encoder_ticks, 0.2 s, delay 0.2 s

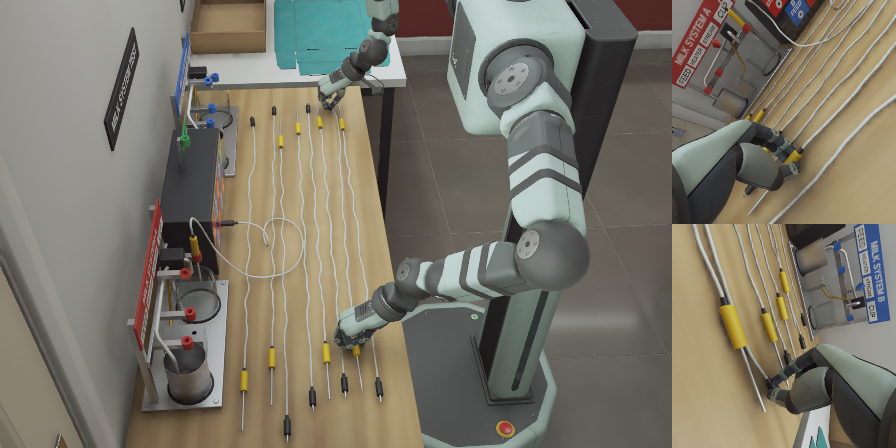R joints 103 53 -19 111 -46 39 -93, 340 -446 14, 9 -33 -94, 98 21 2, 0, tips 11 29 104, 15 47 106, 5 37 57, -9 34 51. L joints 47 83 74 122 -7 39 -93, 338 331 12, -1 1 -100, -100 1 1, 7, tips 13 -31 103, 20 -52 105, 5 -51 104, -9 -36 47. Torso joints 834. Base. Camera 437 1113 1039, -6 -73 -68, -100 7 1
3220,2655,1833,3311,1519,2490,987,0,11,29,104,15,47,106,5,37,57,-9,34,51,2584,2998,2891,3439,1970,2490,986,7,13,-31,103,20,-52,105,5,-51,104,-9,-36,47,834,0,0,2048

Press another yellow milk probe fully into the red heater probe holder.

3218,2655,1835,3309,1523,2489,990,0,16,49,96,17,31,99,5,37,56,-9,32,50,2584,2996,2891,3438,1972,2491,987,0,14,-45,98,19,-44,102,5,-44,101,-9,-36,47,834,0,0,2048
